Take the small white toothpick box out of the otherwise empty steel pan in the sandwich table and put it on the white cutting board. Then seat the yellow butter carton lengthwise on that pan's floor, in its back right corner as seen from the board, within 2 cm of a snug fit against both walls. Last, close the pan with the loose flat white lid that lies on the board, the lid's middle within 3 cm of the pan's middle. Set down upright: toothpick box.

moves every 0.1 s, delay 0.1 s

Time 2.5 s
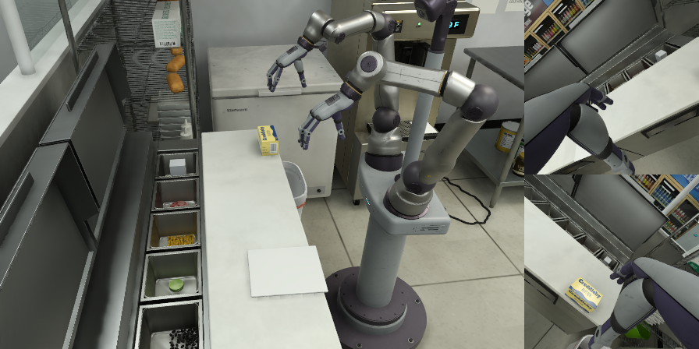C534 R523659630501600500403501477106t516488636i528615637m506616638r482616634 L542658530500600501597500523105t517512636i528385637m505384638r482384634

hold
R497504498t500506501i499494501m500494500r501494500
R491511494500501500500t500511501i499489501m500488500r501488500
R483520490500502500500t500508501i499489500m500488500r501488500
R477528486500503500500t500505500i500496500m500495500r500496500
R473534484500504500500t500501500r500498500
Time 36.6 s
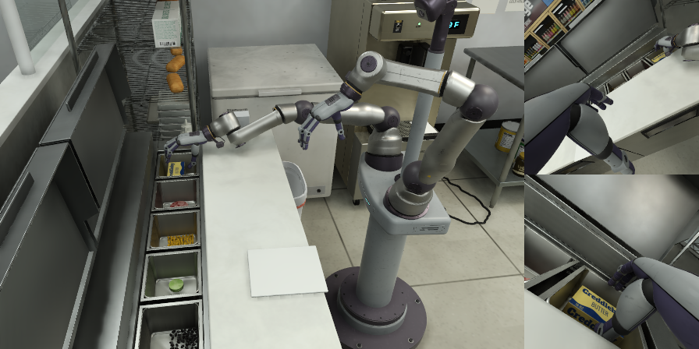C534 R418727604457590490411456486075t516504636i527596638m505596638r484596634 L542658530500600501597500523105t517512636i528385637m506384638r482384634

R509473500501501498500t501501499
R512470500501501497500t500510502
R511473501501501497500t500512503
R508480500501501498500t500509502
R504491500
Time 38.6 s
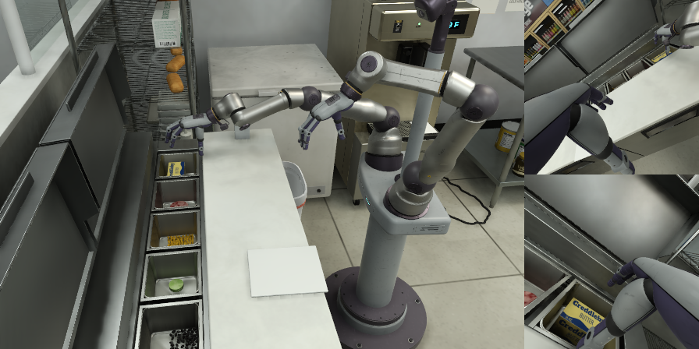C534 R424710604460592493409460487106t532478632i526595640m506615638r483609634 L542658530500600501597500523105t517512636i528385637m506384638r482384634

Rt502490495
Rt503492495i500502500r500502500
Rt503494496i500503500
Rt513506500i501512498m500504500r500502500
Rt546550498i503531490m500514497r499509498
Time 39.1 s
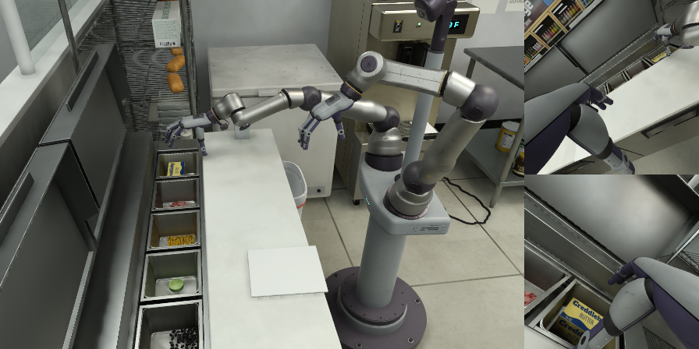C534 R424710604460592493409460487106t538467625i527600640m505616638r483612634 L542658530500600501597500523105t517512636i528385637m505384638r482384634

Rt555597480i505542480m500534490r498521494
Rt523623458i505544471m500547477r496540480
Rt481602457i503528478m500533482r496539475
Rt467558474m500518486
Rt483518492i501506493m500507493r499505495
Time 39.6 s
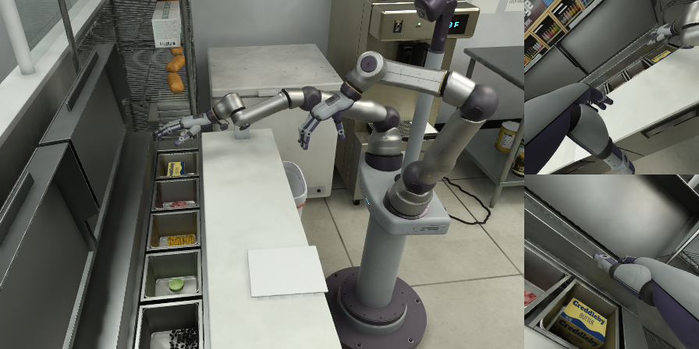C534 R424710604460592493409460487041t578601588i533654611m506663618r478655613 L542658530500600501597500523105t517512636i528385637m505384638r482384634

Rt494504499i500496503m500501499r500497503
Rt501499501i497476515m500483512r501488510
Rt502497503i496460519m500458521r503470517
Rt501497503i495453513m500444516r505453516
Rt503496503r504454508
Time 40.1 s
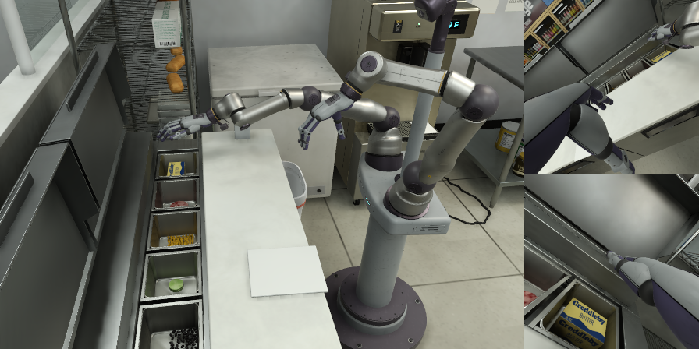C534 R424710604460592493409460487008t568609586i530626625m505639632r480637624 L542658530500600501597500523105t517512636i528385637m505384638r482384634

Rt503497501r503471501
Rt502498501i499491498m500490498
Rr501494499
R501501500500500499500m500496499
R504505499499501496500i500499500
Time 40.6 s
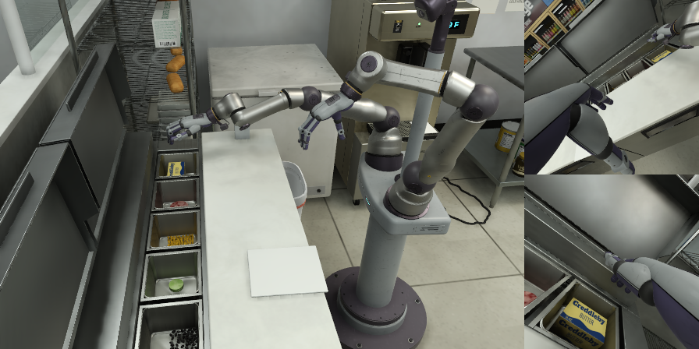C534 R424710604461592493409460487000t570606588i527599626m505604633r484598628 L542658530500600501597500523105t517512636i528385637m505384638r482384634

R508510498498502494500
R512514498497503492500
R514515498496503490500
R515516497496503490500
R515517497496503490500
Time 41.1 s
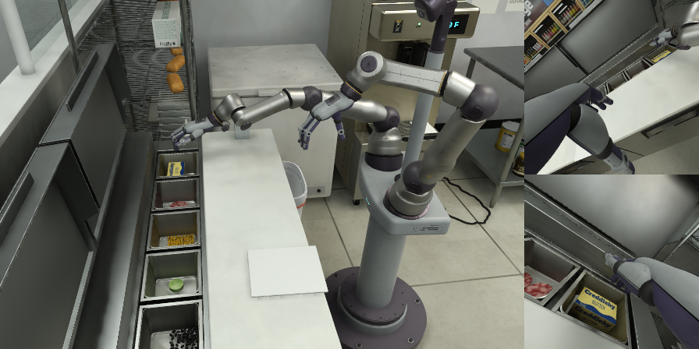C534 R430716603473596489404473493000t570606588i527598626m506603633r484596628 L542658530500600501597500523105t517512636i528385637m505384638r482384634

R515517498496503490500
R514517497496503489500
R512517498496503491500
R509519498497502492500
R505520501497501494500
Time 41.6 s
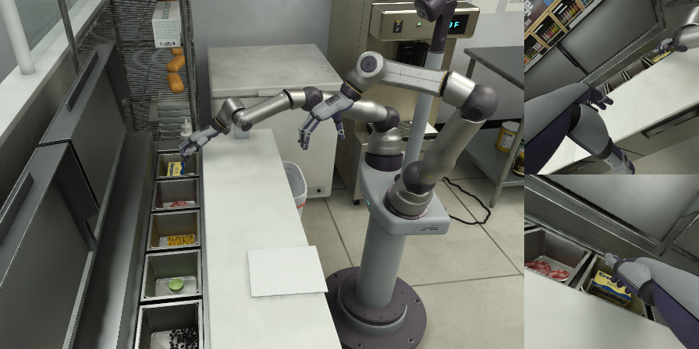C534 R438726602490598483401490500000t570606588i527598626m505603633r484596628 L542658530500600501597500523105t517512636i528385637m505384638r482384634

R502523500498500496500
R500520501498500497500
R499519500498500497500
R498511500499500500500
R497506499
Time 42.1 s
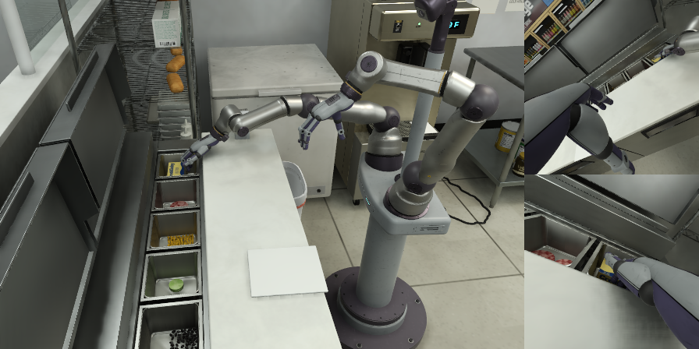C534 R439737601497598479400497501000t570606588i527598626m506603633r484596628 L542658530500600501597500523105t517512636i528385637m506384638r482384634

R495501500500500502500
R495502499500500503500
R495501499500500503500
R495501499500500502500
R495501499500500502500
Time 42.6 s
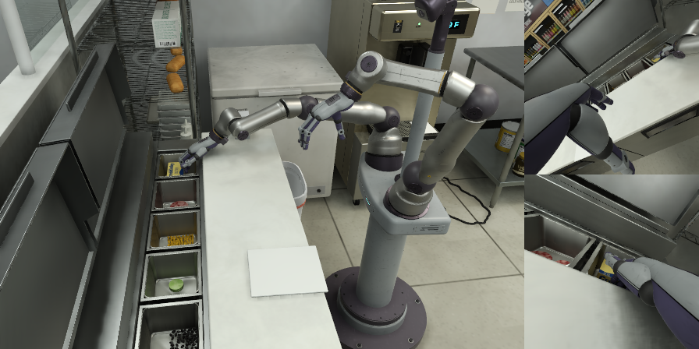C534 R436738601492597479400492501000t570606588i527598626m505602633r484596628 L542658530500600501597500523105t517512636i528385637m506384638r482384634

R495501499500500502500
R495501500500500502500m500502500
R496501500500500502500m500503500
R498501500500500502500
R500500500m500504500
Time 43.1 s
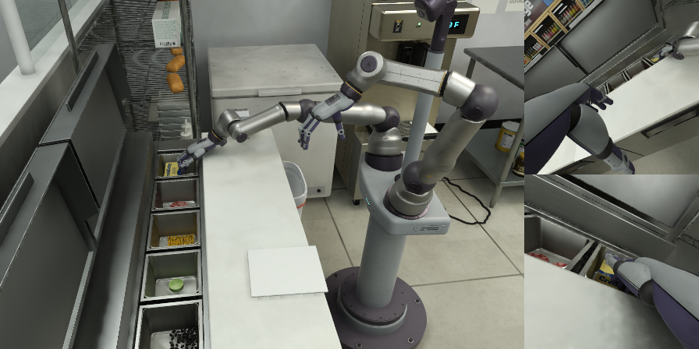C534 R433738601489597479401489501000t570606588i527598626m505601633r484596628 L542658530500600501597500523105t517512636i528385637m505384638r482384634

R503495500501500500500
R505488500
R505482500502500500500m500501500
R504479501503499501500m500499500
R503471501504498503500
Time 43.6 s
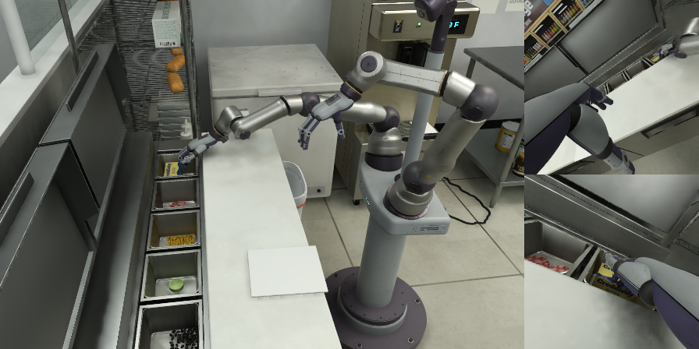C534 R435733601488598482401488501000t570606588i527598626m505604633r484596628 L542658530500600501597500523105t517512636i528385637m505384638r482384634

R502464501504498504500
R502461500504498504500m500499500
R502463501504498504500
R501469501503498503500
R501478501503499502500
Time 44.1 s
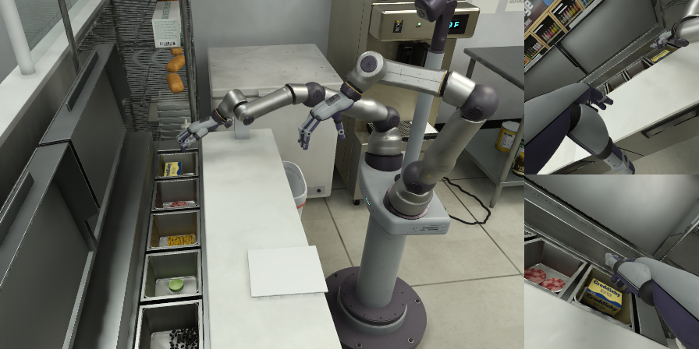C534 R436713602481598488402481496000t570606588i527598626m506603633r484596628 L542658530500600501597500523105t517512636i528385637m505384638r482384634

R501489500
R500496500
hold
hold
R505492501 L497503498500497500500
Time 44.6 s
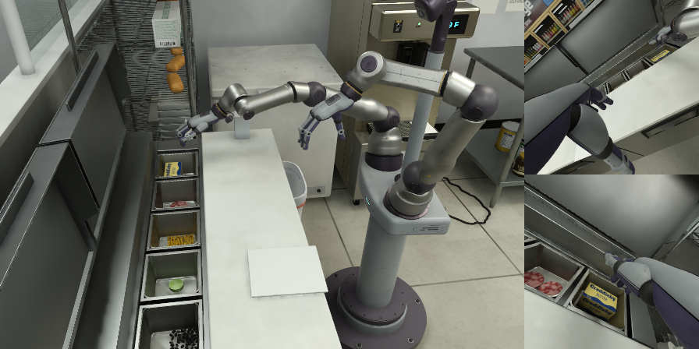C534 R436709602480598490402480495000t570606588i527598626m506603633r484596628 L542658530500600501597500523105t517512636i528385637m506384638r482384634

R511483502 L494508494501493500500
R519471502501500499500 L490512491501488499500
R524463503501501499500 L487515489501485499500
R528457505501501499500 L485518487501483500500
R529458507501501498500 L485519487501482500500
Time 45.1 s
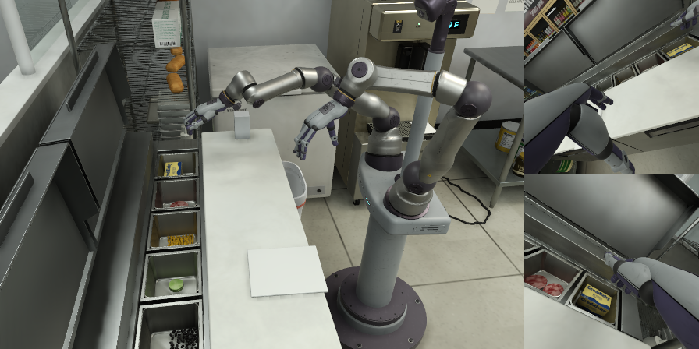C534 R445695603481598491402480495000t570606588i527598626m505603633r484596628 L537664526501600503591498542105t517512636i528385637m506384638r482384634

R530461512501501498500 L485518487501482499500
R532465519501501498500 L485518487501482500500
R532471528501501498500 L484518487501482500500
R530478534502501498500 L484518486501482499500
R528485540502501498500 L485518487501482499500
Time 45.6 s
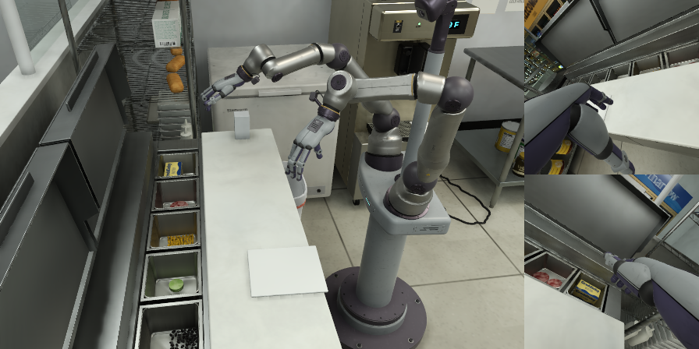C534 R462676614483598494402483497000t570606588i527598626m506603633r484596628 L528674518501600506571495570105t517512636i528385637m505384638r482384634

R528489543501501498500 L485519487500482500500
R527491544501501498500 L485518487500483500500
R527491543501501498500 L485518487501483499500
R528491544501502498500 L485518487501482499500
R527491544502501497500 L484519487501482499500
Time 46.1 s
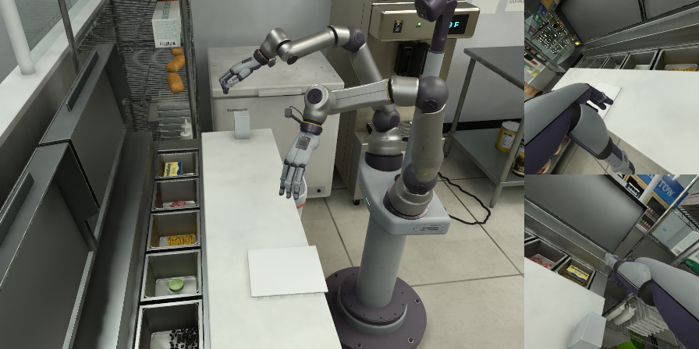C534 R478669638485599496401485499000t570606588i527598626m505603633r484596628 L520685511501600509543492590105t517512636i528385637m506384638r482384634

R527491544502501497500 L484518486501482500500
R527491543 L484518486501482499500
R526491542501501499500 L485518486501482499500
R524491540501501498500 L484518487501483499500
R520493531501501498500 L484517486501483499500
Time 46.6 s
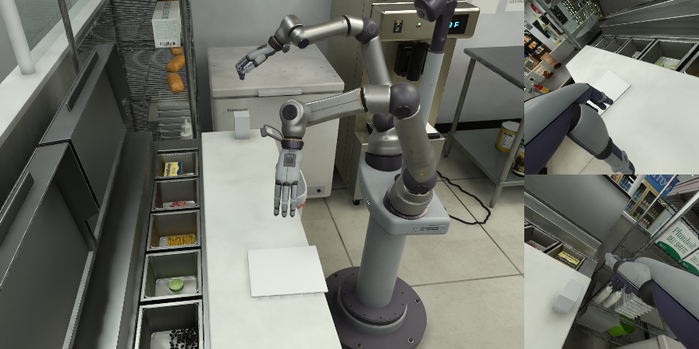C534 R492664661488599499401488500000t570606588i527598626m506603633r484596628 L511695503499599512510488599105t517512636i528385637m505384638r482384634

R513495521501501499500 L484517486501482499500
R507498511 L484517486501482500500
L485514487500484500500
R500500500 L488512490500487499500
L492508494500492499500
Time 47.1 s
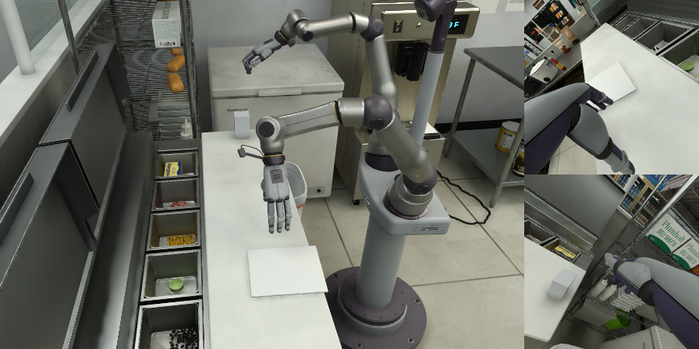C534 R498663669489599500401489501000t570606588i527598626m506603633r484596628 L503704496497599513478486596105t517512636i528385637m506384638r482384634

L496504497500496500500
hold
hold
hold
Lt519490502i501492497m500496500r500499500
Lt552458496i503477488m500486497r499491497
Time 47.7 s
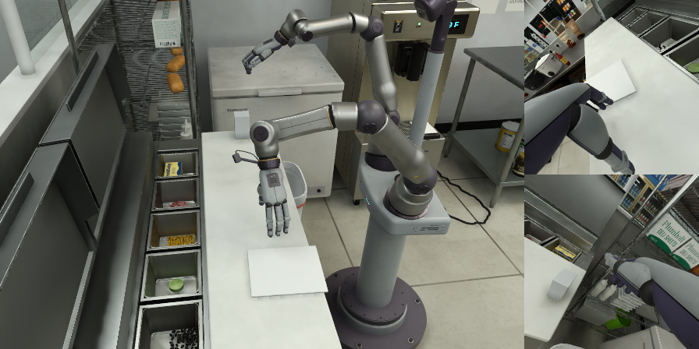C534 R498663669489599500401489501000t570606588i527598626m505603633r484596628 L501706495496599513472486595105t517512636i528385637m505384638r482384634

Lt565425477i504468480m500468492r498481493
Lt542404455i504466473m500457480r497470485
Lt497410449i503477479m500465480r497467478
Lt477443465m500480485r498481486
Lt479475486m500489489r499489490
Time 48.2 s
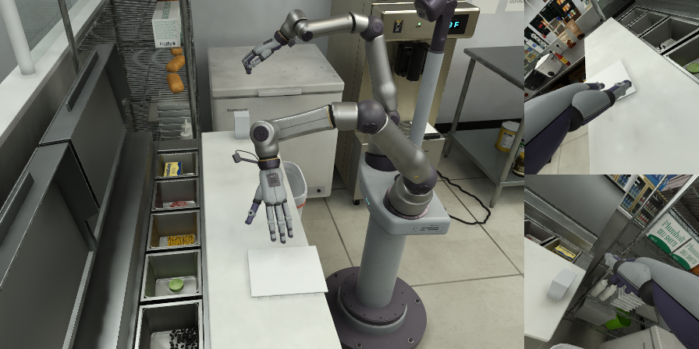C534 R497663669489599500401489501000t570606588i527598626m506603633r484596628 L501706495496599513472486595043t580400588i533343608m506338619r479349616

Lt488493498r499494493
L500501499m500497496
L500506498t497498499
L501513496
L501517496
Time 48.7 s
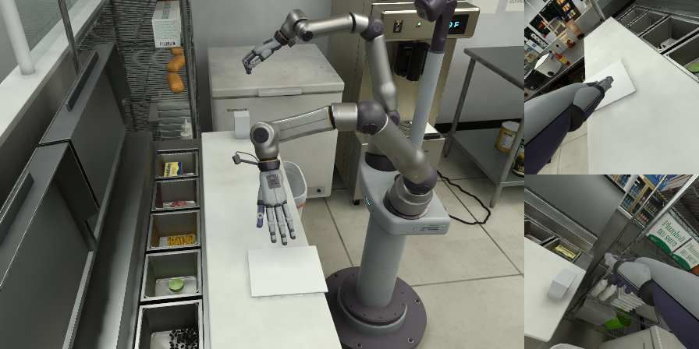C534 R498663669489599500401489501000t570606588i527598626m505603633r484596628 L501707494496599513472486595033t562386582i533341606m505330611r478340606

L501518496t501501500
L500517498
L500514499t499500500
L501513499t499500500
L500511499
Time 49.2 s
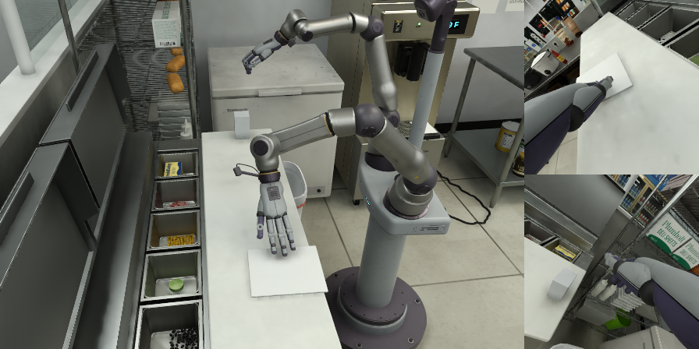C534 R498663669489599500401489501000t570606588i527598626m505603633r484596628 L502716493496599513472486595034t562386581i533341606m505330611r478340606

L500507500
hold
hold
Lm500502503
Li499505506r501505506
hold
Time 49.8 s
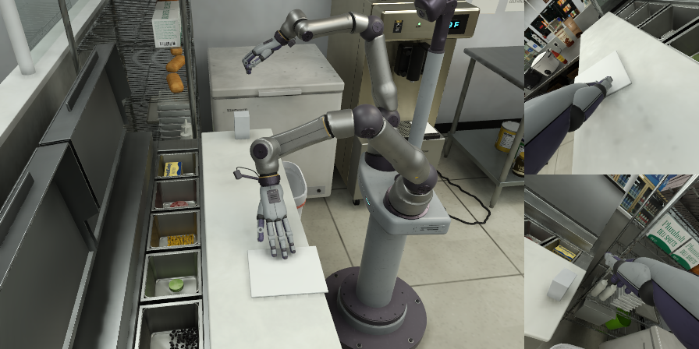C534 R498663669489599500401489501000t570606588i527598626m505603633r484596628 L502719492497599512472487595034t561386581i533341606m505328609r478340606

Li499505506m500504505r501505506
Li499505506m500505506r501506506
L500502501i499505505m500504505
Lm500503503
Lm500501501r500503503
Li500502502m500499499r500502502
hold
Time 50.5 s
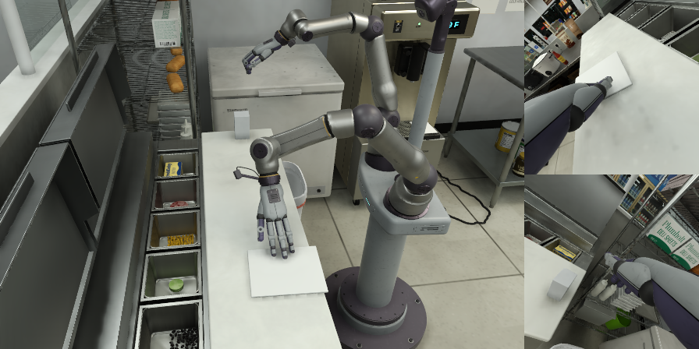C534 R498663669489599500401489501000t570606588i527598626m506603633r484596628 L502718492497599511472488595030t561386581i533348613m506330611r479346613

hold
Li500503503m500498497
hold
Lm500498497
L500503502i500503503m500498497
L502503508502503501500i500503503m500499499
L505502516503506501500r500503503
